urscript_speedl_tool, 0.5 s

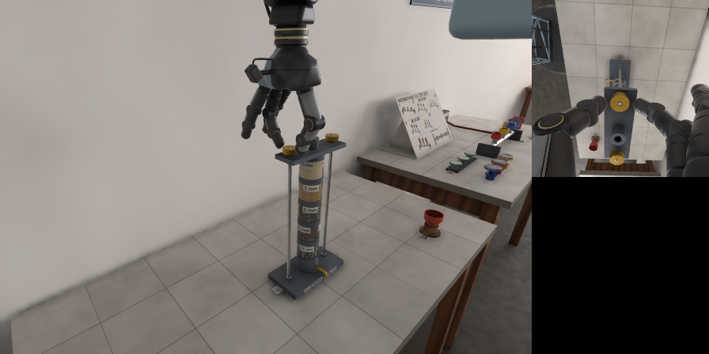R 44 187 580, 0 100 0, -64 0 77, 38, tips 0 -32 175, 30 107 170, 0 29 178, -30 107 170. Base. Camera 568, -1 42 91, 100 2 0

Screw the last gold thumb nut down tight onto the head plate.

speedl(in_tool([0.001, 0.000, -0.001, 0.00, 0.00, -1.55]), a=5)
rq_move(191)
set_thumb([0.000, 0.002, 0.001])
set_index([0.000, 0.023, -0.018])
set_middle([0.000, -0.002, 0.001])
set_ring([0.000, 0.019, -0.016])
set_base([0.000, 0.000, 0.000])
